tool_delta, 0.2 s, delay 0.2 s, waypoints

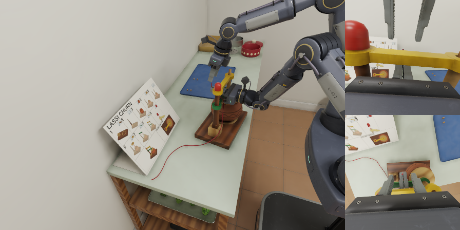R 147 461 834, -22 97 14, 52 0 85, 45. L 151 531 832, -85 0 52, 52 0 85, 2. Base. Camera 781, -6 63 78, 100 9 0

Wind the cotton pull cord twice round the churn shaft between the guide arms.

R499500505 L500500500500500500498 B500500500
